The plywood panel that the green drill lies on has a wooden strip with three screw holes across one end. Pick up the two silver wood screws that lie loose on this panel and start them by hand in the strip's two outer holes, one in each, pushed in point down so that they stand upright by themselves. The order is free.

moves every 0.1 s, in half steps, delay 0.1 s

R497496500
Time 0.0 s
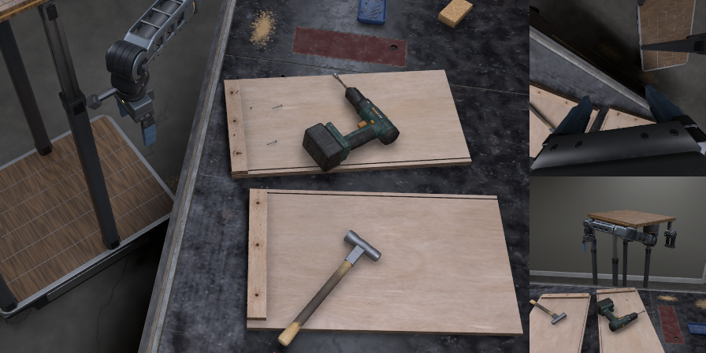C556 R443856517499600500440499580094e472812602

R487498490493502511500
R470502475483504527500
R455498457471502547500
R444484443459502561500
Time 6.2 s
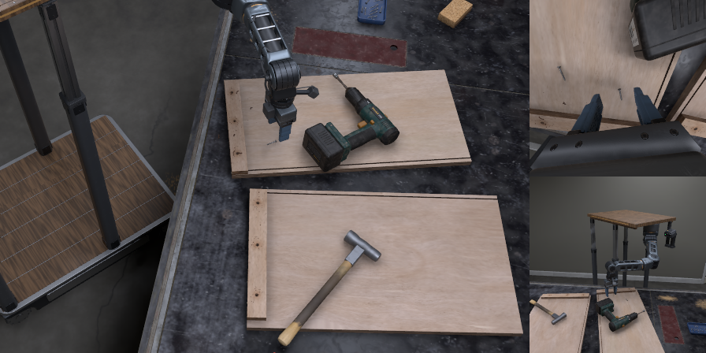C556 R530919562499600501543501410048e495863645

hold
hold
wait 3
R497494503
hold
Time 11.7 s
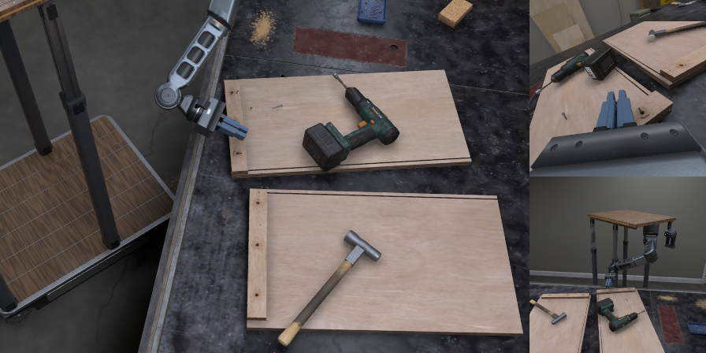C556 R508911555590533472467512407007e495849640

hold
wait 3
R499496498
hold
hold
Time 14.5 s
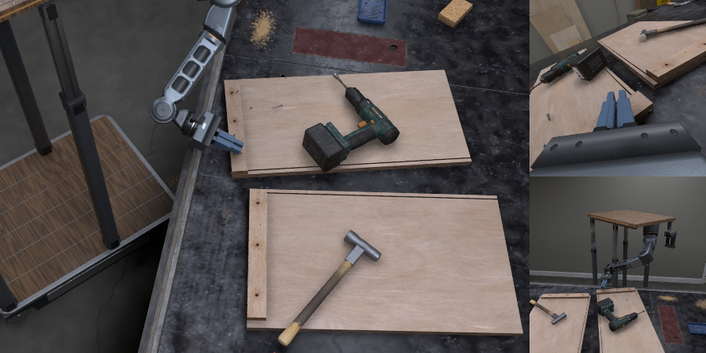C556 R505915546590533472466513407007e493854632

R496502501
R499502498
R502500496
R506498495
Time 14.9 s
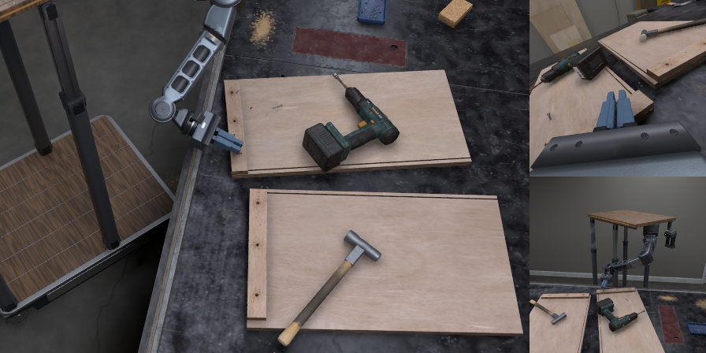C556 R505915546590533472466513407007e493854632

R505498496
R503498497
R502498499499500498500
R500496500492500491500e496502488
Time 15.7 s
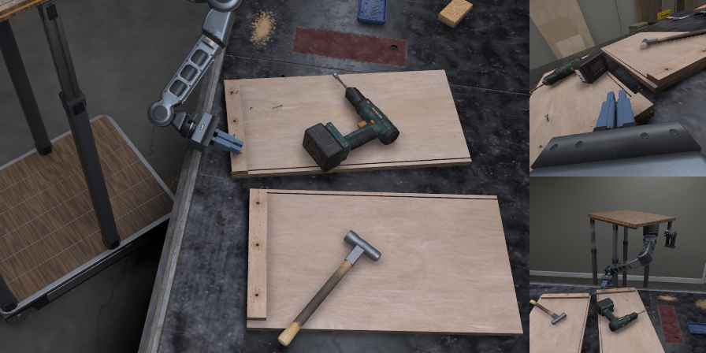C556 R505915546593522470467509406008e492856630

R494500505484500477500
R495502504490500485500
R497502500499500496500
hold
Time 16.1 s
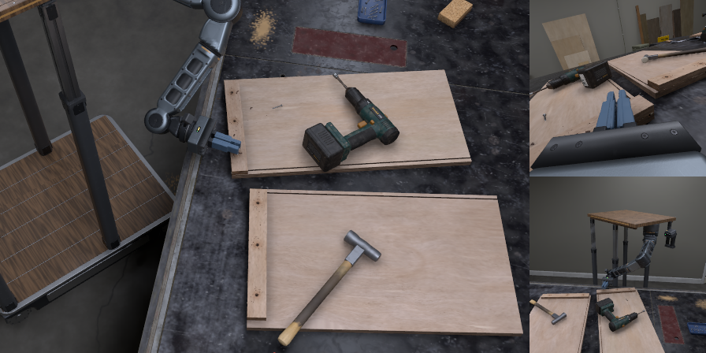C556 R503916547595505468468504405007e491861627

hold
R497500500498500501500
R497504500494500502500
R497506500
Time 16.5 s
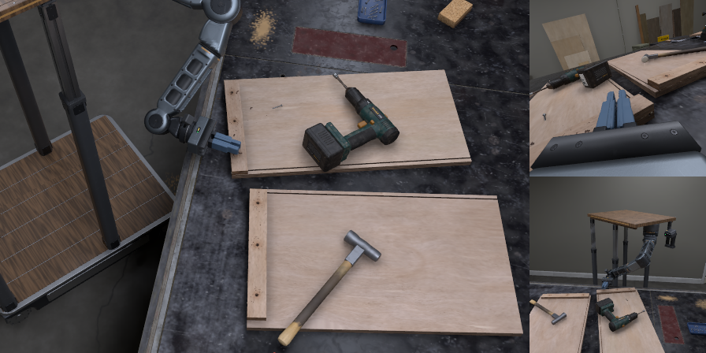C556 R503917547595506468468504405007e491862627

R497508500
hold
R497500500
R497500500
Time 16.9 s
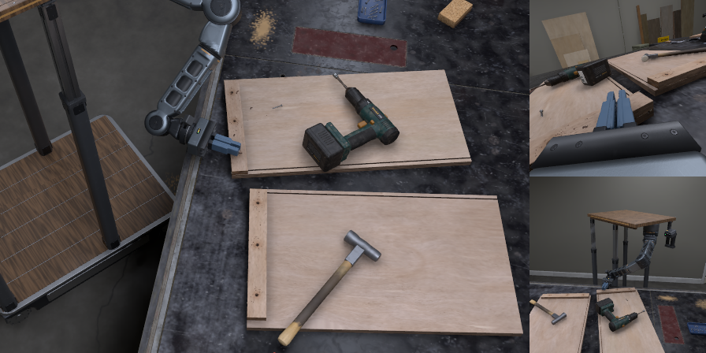C556 R503918547595506468468502405007e490863627

hold
hold
hold
R497498500501500502515
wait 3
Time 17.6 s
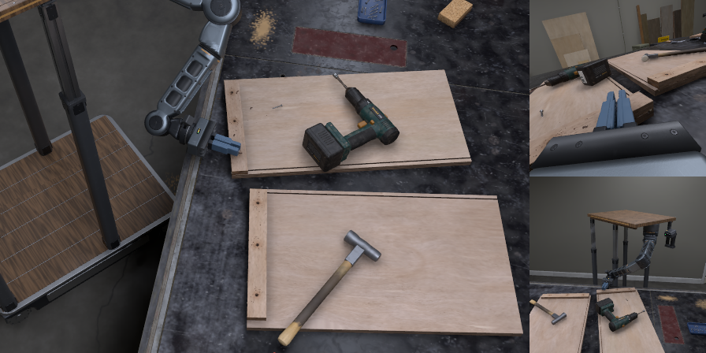C556 R503918547595506468468502405007e490863627

hold
hold
hold
hold
hold
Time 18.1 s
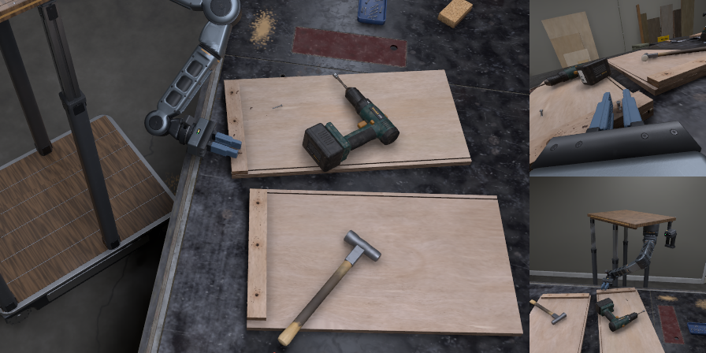C556 R503918547595507468468502405022e490863627

hold
R498494501500500500522
R498488501502496506500
R500478503504492515500
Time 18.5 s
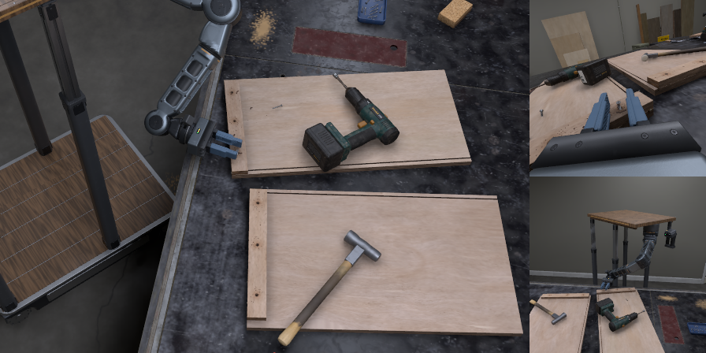C556 R503918547595508469469502405040e491863627

R505468509506488523500
R509464518508484532500
R521462532510480541500e519466549
R528464544509478547500e519468559
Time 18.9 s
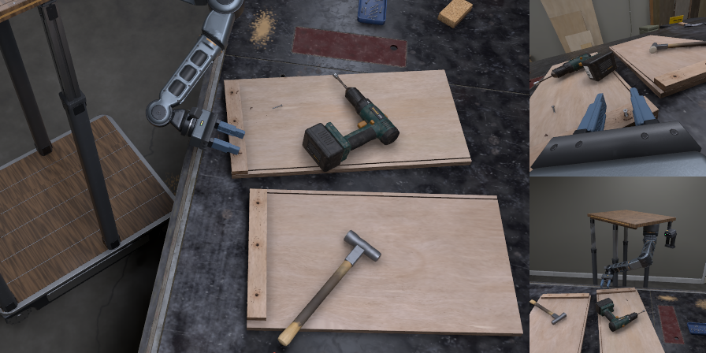C556 R506911551593531481479502402044e493858634

R538470560507476551500e519476575
R542480569506476552500e516486584
R549488576502476550500e513490590
R551496580502476550500e508500586
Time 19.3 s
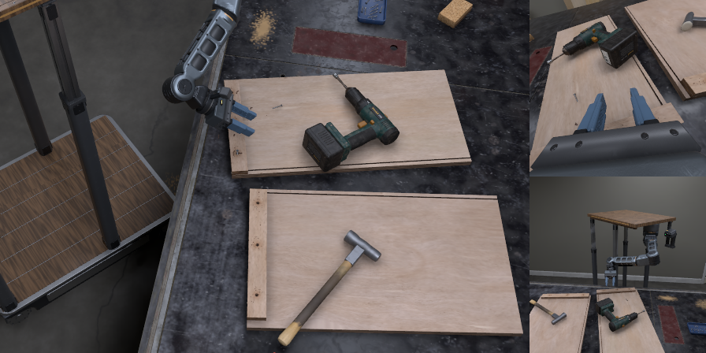C556 R515907564578563497496501400044e497854650

R551504582499476550500e503510587
R552510581497476551500
R551518580494476551500
R546520573492476550500
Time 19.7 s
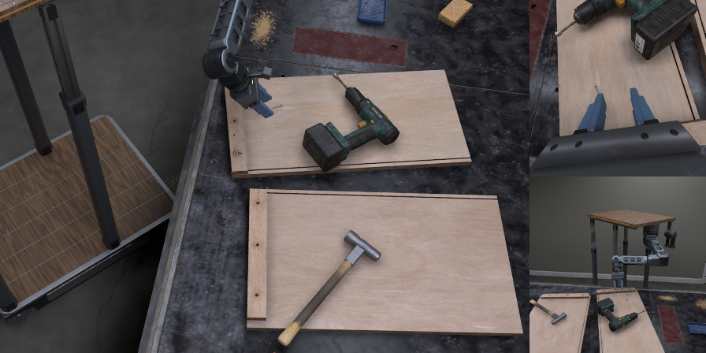C556 R526910581549587507513501401044e497857667

R539526564490476549500
R534530552489476547500
R526532538487478544500
R516528526488482536500
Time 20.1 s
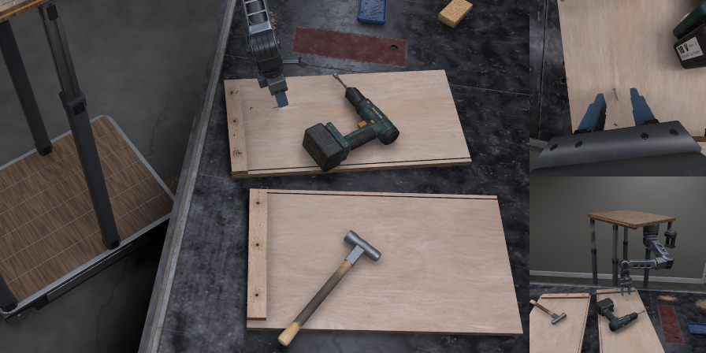C556 R534917592515599505529500404044e495864675

R507520515491486528500
R501514504492490519500
R500506500496494511500
R497500500
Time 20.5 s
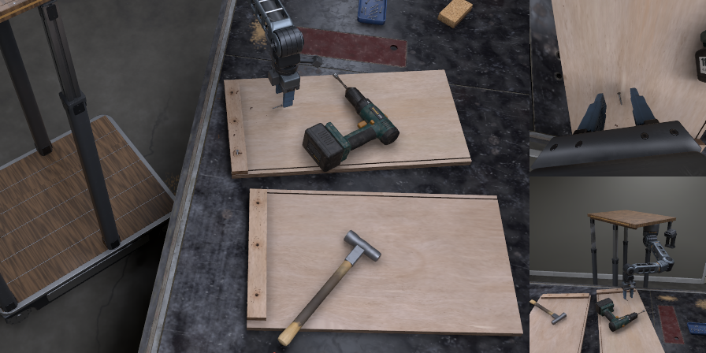C556 R535920594500600500536500407044e494867675

hold
hold
R500508500500500497494
R499518498e498504501
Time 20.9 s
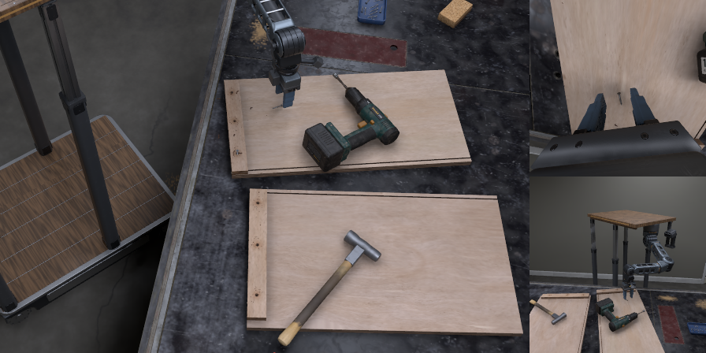C556 R535920594500600500537500407044e494868675

R499522498
R499520498
R499518498500500500494
R499512498
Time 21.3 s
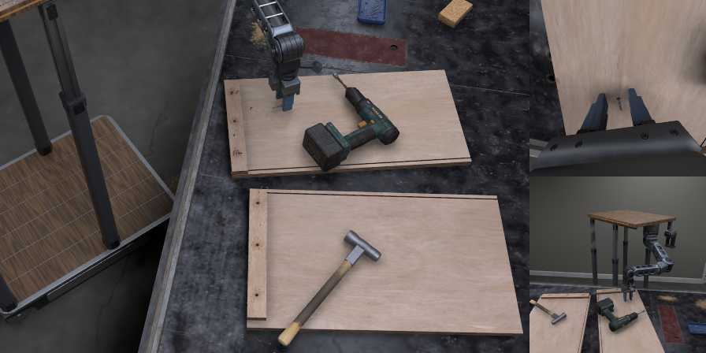C556 R535926594500600500537500407034e494869674

R498508501499500498494
R498506501
R498502501500500500495
hold
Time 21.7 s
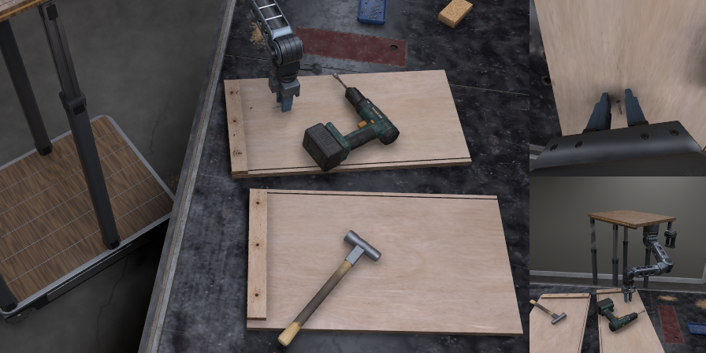C556 R535928594501600500537500407024e493871675

hold
R499498498
R499498498499500498494
R499496498
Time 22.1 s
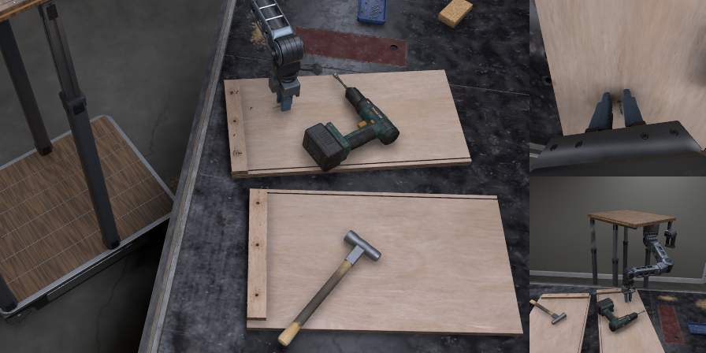C556 R535928594500600500536500407017e493871674

R499496498499500498494
hold
R498496501500500500497
hold
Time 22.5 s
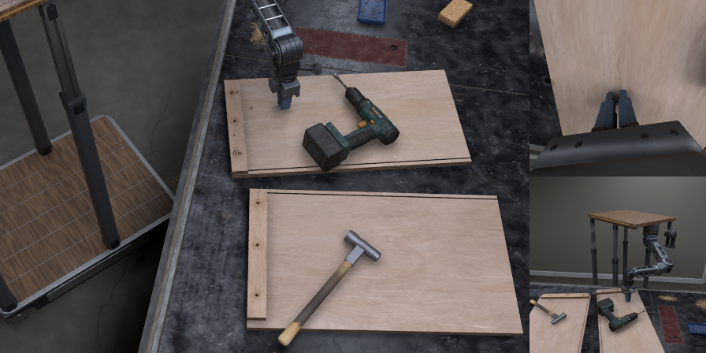C556 R535928594501600500536499407008e493871675

R497496500500500500497
hold
R497496500502500499500
R497492500502500493500
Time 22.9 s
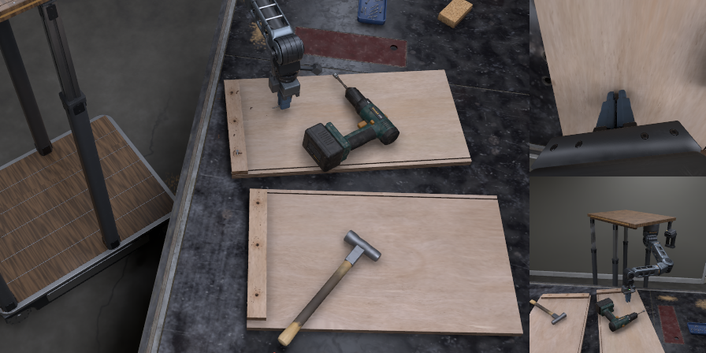C556 R535928594501600500536500407008e493871675

R499484498506502485500
R496474498510504477500
R493464501513506469500
R488454502516510459500
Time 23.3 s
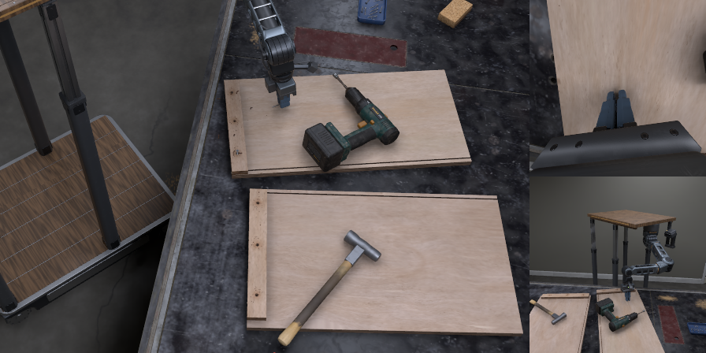C556 R535923594516599506534500406008e494867675

R484450503518512452500e508452509
R478450505517516451500
R473454508514520450500
R469460512512524452500
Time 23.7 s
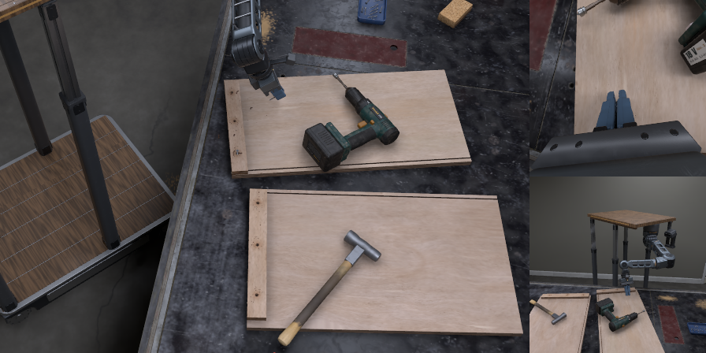C556 R531914595550586513523501403008e495858678

R464464513511528453500
R460470514508532455500
R457476517503534459500
R455484521500538462500
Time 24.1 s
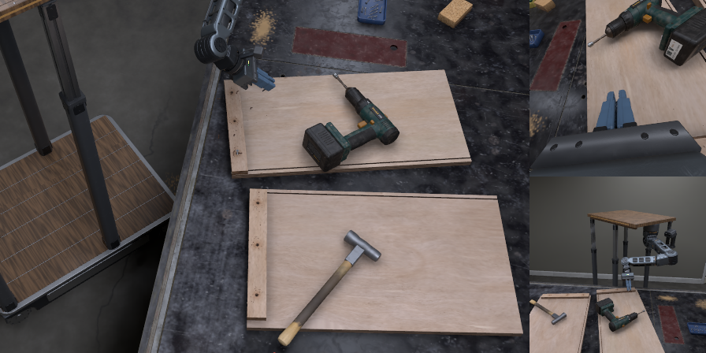C556 R525909598574567505505502400008e495854682

R455490521500542464500
R454496522498546468500
R455500521496548475500
R457506519494550479500
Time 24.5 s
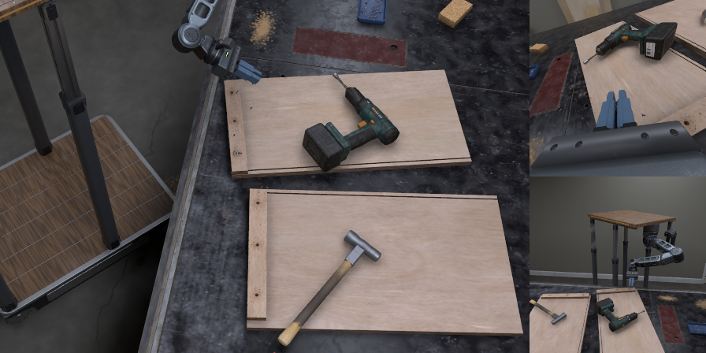C556 R514907603585545474470503405008e490849699

R459508520493552482500e457476591
R464510516494548487500
R470512514497542493500
R479510509497534497500
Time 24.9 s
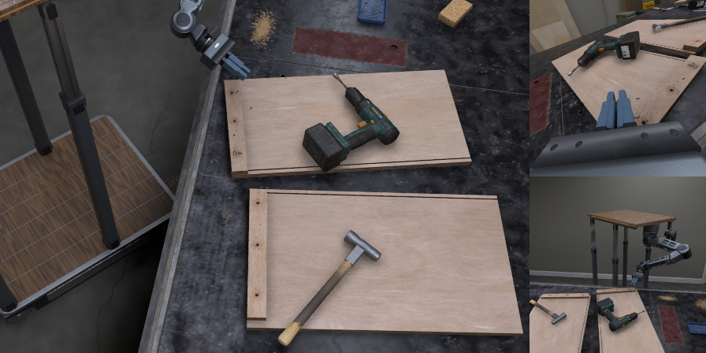C556 R507910606576535445440503420008e481845715

R486506508497524497500
R494502502499512498500
hold
hold
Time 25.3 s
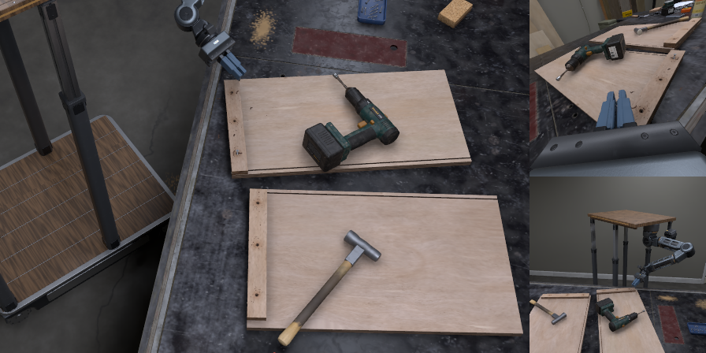C556 R505911607569534437432503427008e477844721

hold
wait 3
R499496496
hold
hold
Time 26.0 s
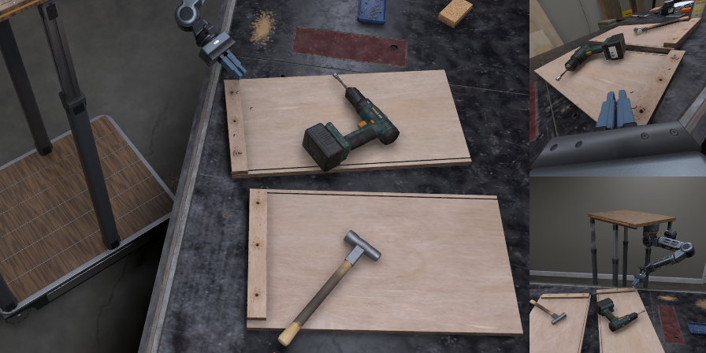C556 R506911607569534437432503427008e478844720

hold
R490500485
R481500469
R477502462
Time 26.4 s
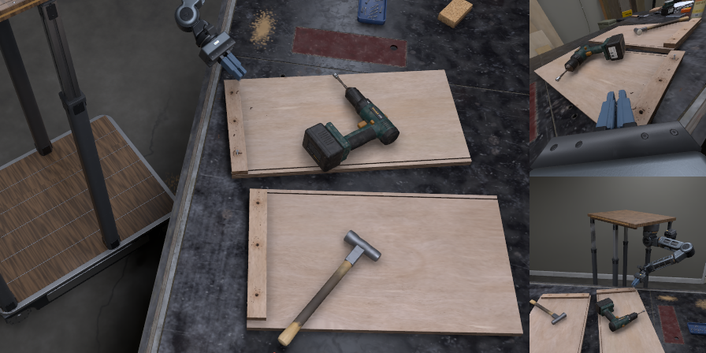C556 R505911605569534437432503427008e480846717

R480504465
R486504476
R492504486
R495504494
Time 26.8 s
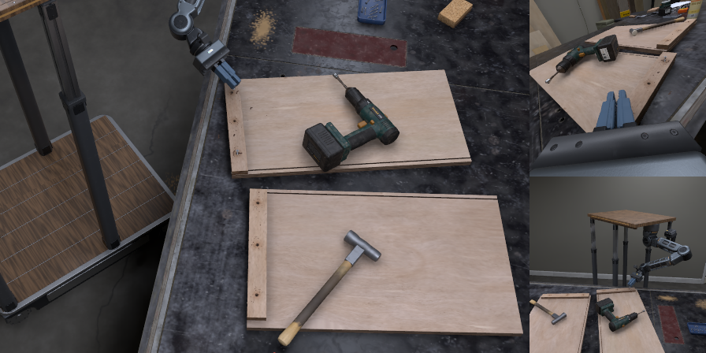C556 R501913599569534437432503427008e483850712

R497506497
R499506498
R497508500
R497506500
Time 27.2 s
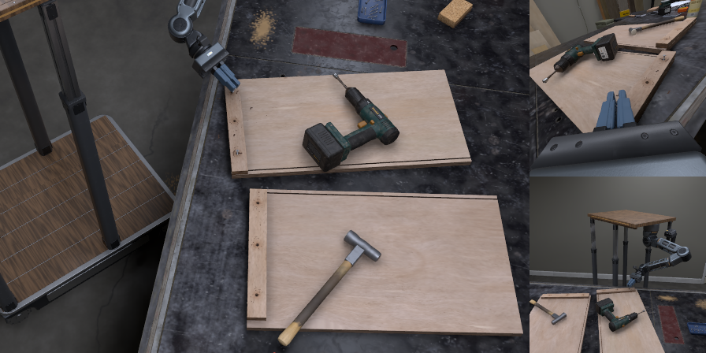C556 R501914598569534437432503427008e483852712

R497504503
R498502501
hold
hold
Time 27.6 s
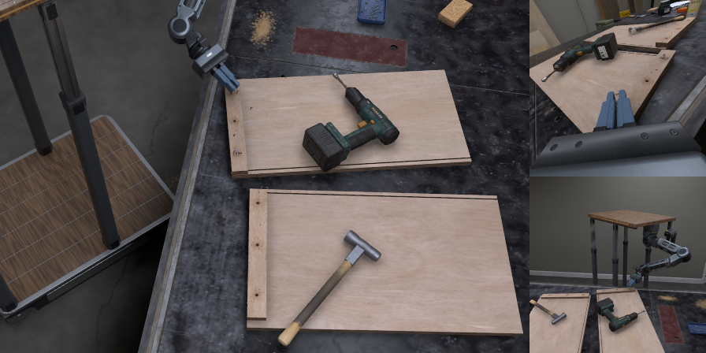C556 R501915599570533436432503427008e483853712

R496500501
R494496502501500502500
R493496503
R491496505
R493500503
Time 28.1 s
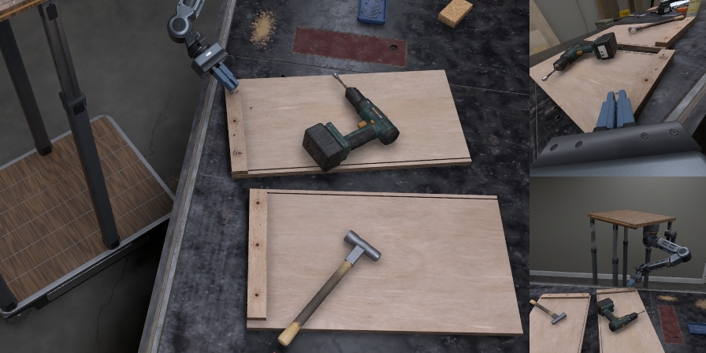C556 R500915599569534437432503427008e482852713

R497502500
R500502497e505494493
R504500492e507494492
R505502491e505500493
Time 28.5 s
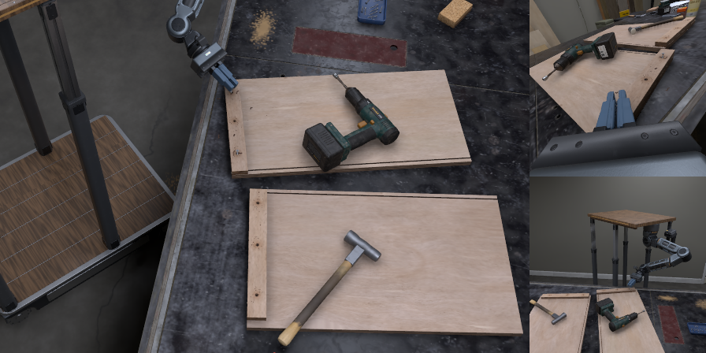C556 R500915599569534437432503427008e483852712

R505500493e503500495
R502498496
R502498496499500498500
R500498497491500492500
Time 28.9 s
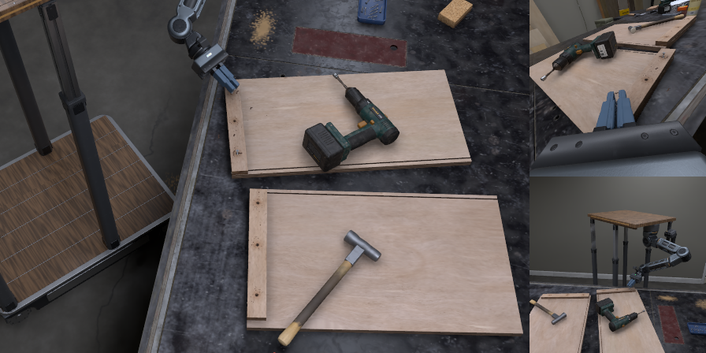C556 R500916599569535437432503427008e483852712

R497496500483500483500
R497496503480500478500
R497498503480500478500
R497498503478500479500
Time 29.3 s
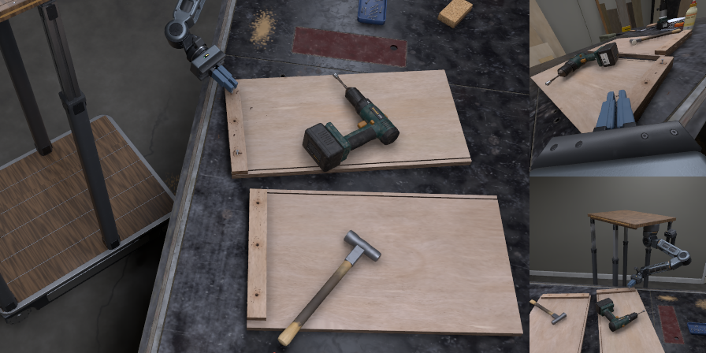C556 R499915599572520434432503427008e480861715

R495500504479500481500
R497502503
R499504498497500497500
hold
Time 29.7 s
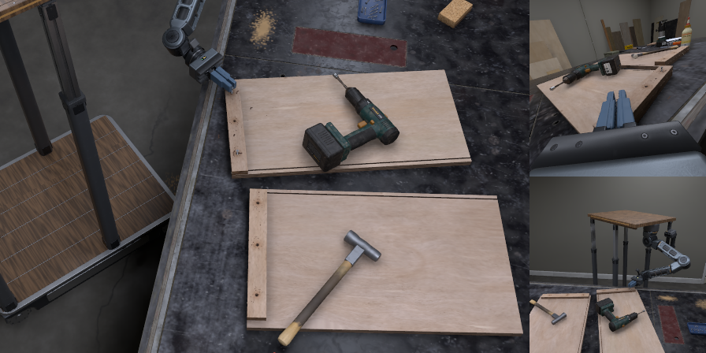C556 R499916600573505432432502427007e474873719

hold
hold
R500502500503500497500
R500506500505500496500
R500508500
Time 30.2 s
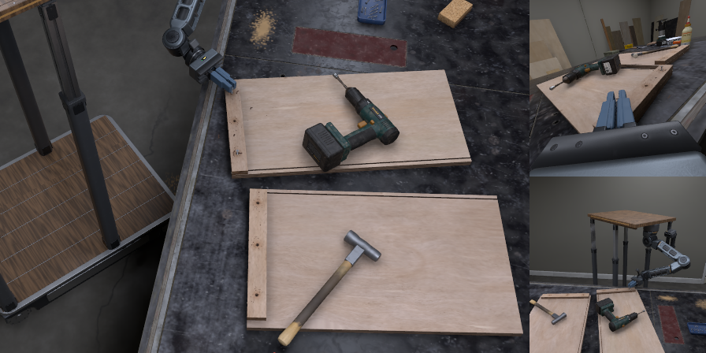C556 R499916600573506432432503427008e475872719

R500508500
hold
R499502498
R499502498
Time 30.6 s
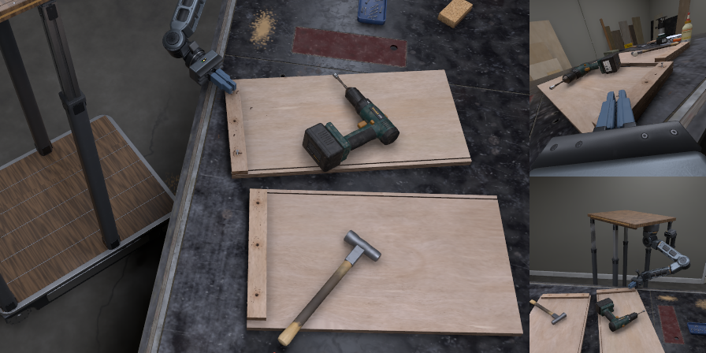C556 R499918600573506432432504427007e474873719

hold
hold
R500500500
R500498500500500500515
hold
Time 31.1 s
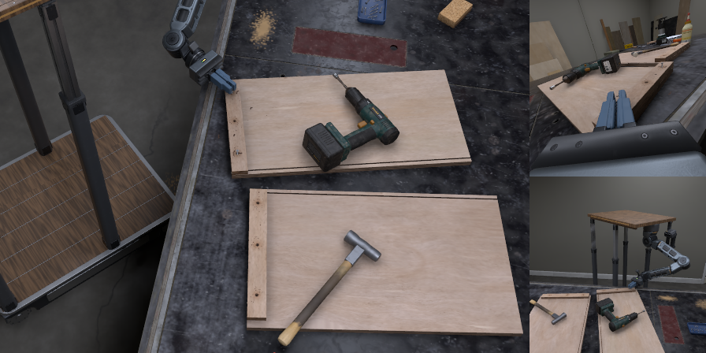C556 R499918600573505432432504427007e474874719

hold
hold
hold
hold
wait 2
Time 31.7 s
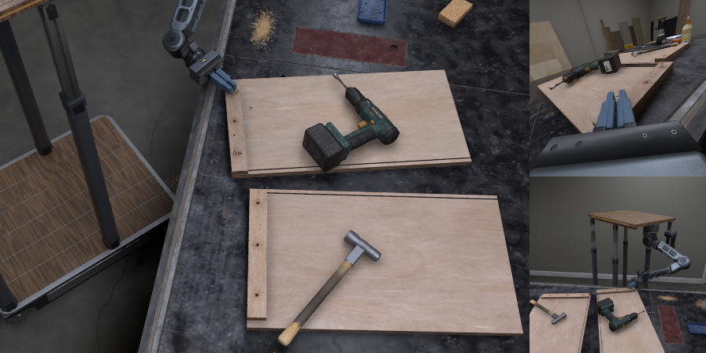C556 R499918601573506432432504427017e474874719

hold
hold
R497496500500500500538
R496484498
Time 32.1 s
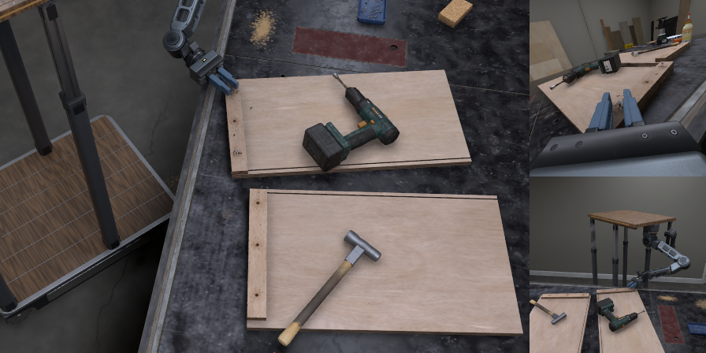C556 R499918601573506432432504427027e474874719

R496470498e507478499
R490454498
R483442495
R474438493
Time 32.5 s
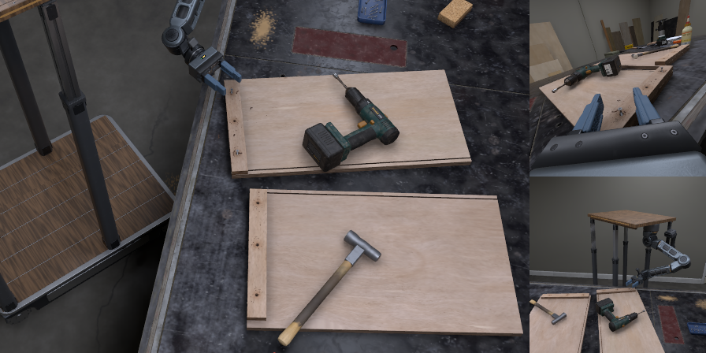C556 R498912600573506432432504427061e476868719

R468442489
R468458489
R472470491
R482486494
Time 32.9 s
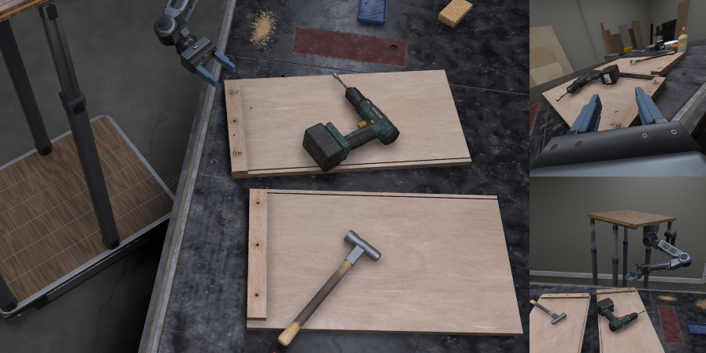C556 R493902599573506432432504427060e477866718

hold
hold
hold
hold
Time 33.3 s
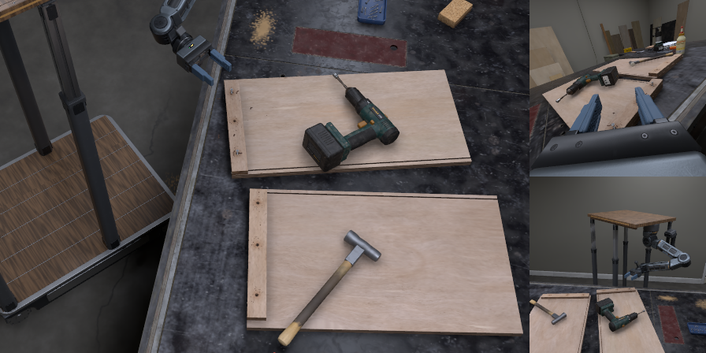C556 R491901598574506432432504427060e477867717

hold
R497498500
hold
hold
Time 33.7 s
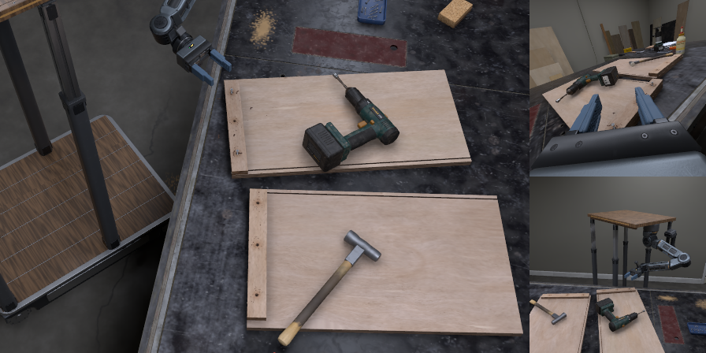C556 R491901598574506432432504427060e477867718

hold
hold
hold
hold
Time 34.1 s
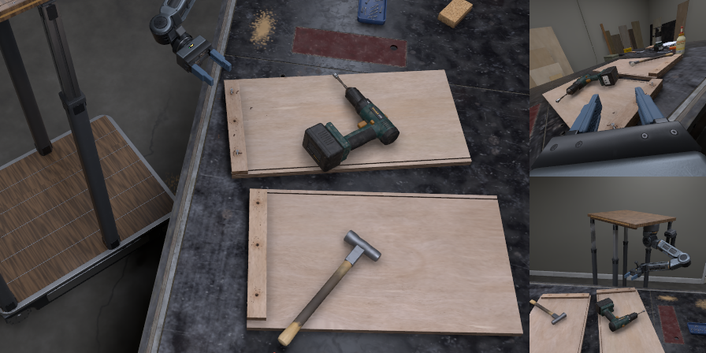C556 R490901598574506432432504427060e477867718

done
